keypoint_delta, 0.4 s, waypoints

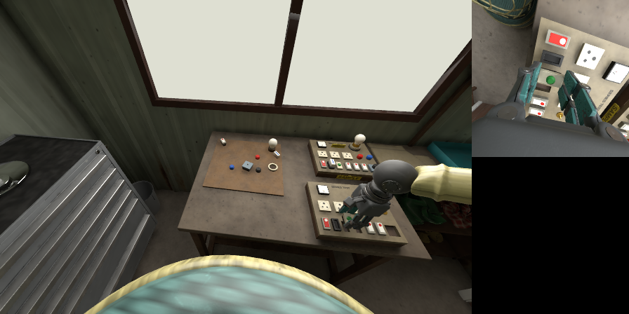R 401 582 285, -1 100 2, 11 -1 99, 44. Base. Camera 691, 0 71 71, 100 0 0

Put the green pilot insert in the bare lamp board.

R506517497505500509501501486 B500500500
